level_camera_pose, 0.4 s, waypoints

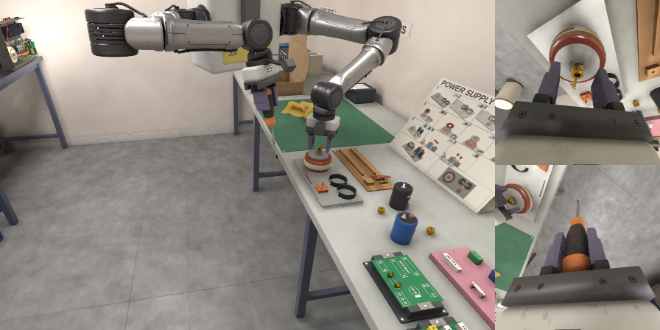R 53 293 798, 20 97 -14, -62 1 -79, 29. L 241 485 922, 0 100 0, 89 0 -45, 47. Base. Camera 1429, 0 52 85, 100 0 0
R513573450520597486438501421029 L560621481500600500589500455047 B500500500

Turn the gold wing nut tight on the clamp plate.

R513573450520597486438501421000 L560621481500600500589500546047
